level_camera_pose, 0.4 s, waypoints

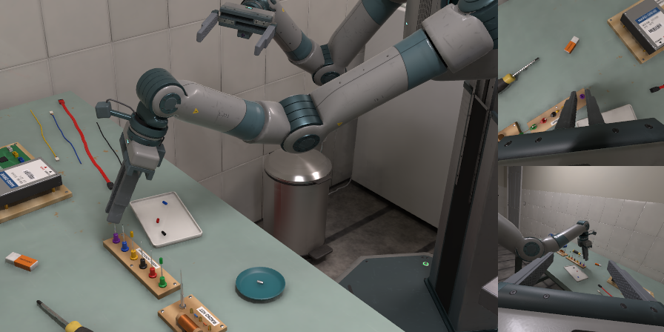R -39 565 1501, -29 7 -96, -95 -12 28, 128. L -248 747 1075, -39 92 -10, -26 0 97, 20. Camera 828, 1 51 86, 100 -1 0
R490641625471507404405488528128 L438687519461592490474500597020

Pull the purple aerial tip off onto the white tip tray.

L438687519461592490474500597000
